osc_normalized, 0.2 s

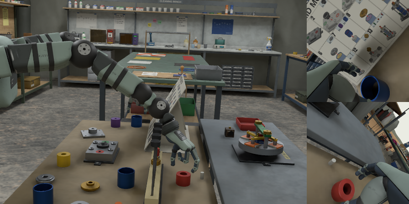R 680 -297 62, -1 0 -100, 70 -72 0, 63, tips 13 1 105, 20 77 105, 5 77 105, -8 34 55. L 643 375 76, 0 0 -100, -97 26 0, 70, tips 13 2 105, 20 -80 105, 5 -81 106, -9 -34 55. Base. Camera 334 -1346 502, 22 95 -21, 98 -21 4

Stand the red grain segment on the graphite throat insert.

[-0.002, 0.000, -0.066, 0.000, 0.000, 0.000, -0.35, -0.001, 0.026, 0.002, 0.000, -0.038, 0.000, 0.000, -0.032, 0.000, 0.000, 0.000, 0.000, -0.002, 0.000, 0.000, 0.000, 0.000, 0.000, -0.76, 0.000, 0.000, 0.000, 0.000, 0.000, 0.000, 0.000, 0.000, 0.000, 0.000, 0.000, 0.000, 0.000, 0.000, 0.000]
